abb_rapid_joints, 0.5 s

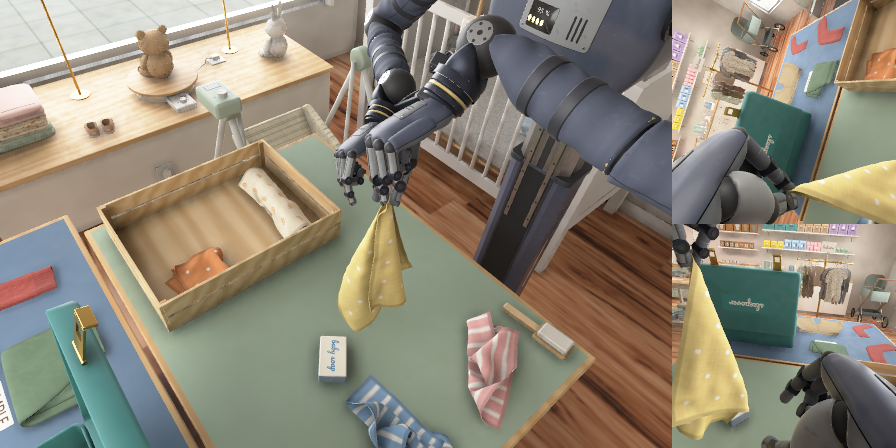R joints -8 42 -37 131 -13 -45 85, 412 -104 1022, 32 53 -79, 95 -19 26, 22, tips 15 21 124, 15 73 125, 6 43 74, -10 41 66, -21 39 60. L joints 78 24 -84 120 34 -94 51, 499 25 1167, 26 32 -91, -85 53 -6, 0, tips 14 -41 125, 16 -53 126, 6 -45 63, -10 -43 56, -22 -41 51. Torso joints 878. Base. Camera 872 328 1604, -46 -51 -72, -76 65 3
T_ROB_R: MoveAbsJ [-8.0,42.0,-36.9,131.4,-12.7,-45.3,85.3], vmax, fine, tool0;
T_ROB_R: g_MoveTo 22.2;
T_ROB_R: Set_thumb [15.2,20.9,124.4];
T_ROB_R: Set_index [14.8,72.9,125.2];
T_ROB_R: Set_middle [6.4,43.3,74.4];
T_ROB_R: Set_ring [-9.8,40.7,65.9];
T_ROB_R: Set_little [-21.4,38.9,59.6];
T_ROB_L: MoveAbsJ [78.0,23.8,-84.5,120.0,34.1,-94.3,51.5], vmax, fine, tool0;
T_ROB_L: g_MoveTo 0.0;
T_ROB_L: Set_thumb [13.8,-40.8,125.2];
T_ROB_L: Set_index [16.3,-52.7,126.0];
T_ROB_L: Set_middle [6.3,-44.8,62.9];
T_ROB_L: Set_ring [-10.4,-42.5,56.0];
T_ROB_L: Set_little [-21.9,-41.5,51.0];
Set_torso [877.6];
Set_base [0.0,0.0,0.0];

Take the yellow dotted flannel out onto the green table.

T_ROB_R: MoveAbsJ [-15.0,32.7,-33.9,130.0,-24.5,-44.4,90.6], vmax, fine, tool0;
T_ROB_R: g_MoveTo 13.6;
T_ROB_R: Set_thumb [15.3,24.4,125.0];
T_ROB_R: Set_index [15.4,69.0,125.8];
T_ROB_R: Set_middle [6.5,43.4,74.2];
T_ROB_R: Set_ring [-9.8,40.4,65.9];
T_ROB_R: Set_little [-21.3,38.9,59.6];
T_ROB_L: MoveAbsJ [77.4,20.0,-84.2,117.4,33.0,-101.1,57.4], vmax, fine, tool0;
T_ROB_L: Set_thumb [16.7,-61.5,117.5];
T_ROB_L: Set_index [20.7,-31.2,116.4];
T_ROB_L: Set_middle [6.3,-44.6,62.7];
T_ROB_L: Set_ring [-10.6,-42.9,55.8];
T_ROB_L: Set_little [-21.3,-40.7,51.3];
Set_base [-0.1,0.0,0.0];
